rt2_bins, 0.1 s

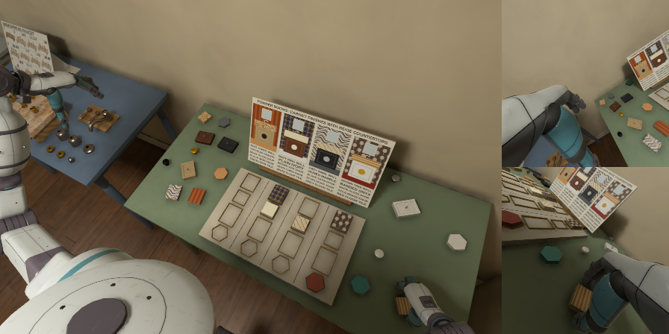R 461 -433 28, 0 -1 -100, 88 48 0, 66, tips 21 15 153, 34 101 155, 9 101 155. L 439 673 484, 0 0 -100, -100 0 0, 119, tips 21 14 152, 34 -129 154, 9 -130 154. Base. Camera 160 -197 1143, 41 35 -84, 49 -86 -13

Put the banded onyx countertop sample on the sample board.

0 128 128 128 128 128 128 118 128 130 128 128 127 128 128 126 128 128 128 128 128 128 128 0 128 128 128 128 128 128 128 128 128 128 128 128
